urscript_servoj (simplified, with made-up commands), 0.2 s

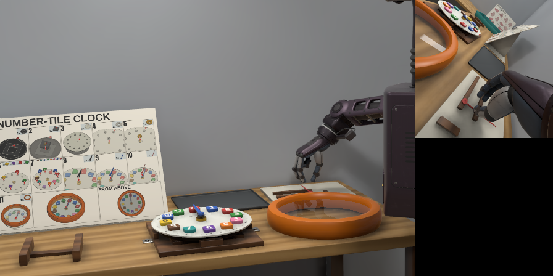R joints 52 84 -62 58 132 -63 -73, 424 -542 832, 6 4 -100, 84 54 7, 15, tips 13 25 104, 20 53 105, 5 53 105, -8 34 55, -18 33 50. Torso joints 562. Base. Camera -86 1244 1276, 40 -90 -17, -91 -40 -4
servoj([0.9076, 1.4721, -1.0800, 1.0191, 2.3009, -1.0921, -1.2790])
rq_move(208)
set_thumb([0.013, 0.025, 0.104])
set_index([0.020, 0.053, 0.105])
set_middle([0.005, 0.053, 0.105])
set_ring([-0.008, 0.034, 0.055])
set_little([-0.018, 0.033, 0.050])
set_torso([0.562])
set_base([0.000, 0.000, 0.0000])

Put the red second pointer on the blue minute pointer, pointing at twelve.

servoj([0.9019, 1.4698, -1.0817, 1.0174, 2.3058, -1.0873, -1.2839])
rq_move(207)
set_middle([0.005, 0.053, 0.106])
set_ring([-0.008, 0.034, 0.056])
set_base([0.000, 0.000, 0.0003])
